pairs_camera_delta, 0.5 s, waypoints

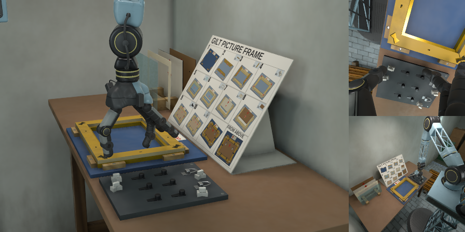R -119 75 1235, 0 95 31, 81 -18 56, 92, tips 0 -64 176, 30 124 158, 0 51 178, -30 125 157. Base. Camera 538, 0 -95 -31

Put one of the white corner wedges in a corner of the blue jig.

position x=-12 y=+23 z=-42 rotation rx=-0.6 ry=+38.7 rz=+12.7 grip=-37 thumb thumb_x=+0 thumb_y=+16 thumb_z=-2 index index_x=+0 index_y=+2 index_z=-1 middle middle_x=+0 middle_y=-22 middle_z=-18 ring ring_x=+0 ring_y=+0 ring_z=+0 | base forward=+0 left=+0 turn_left=+0.0
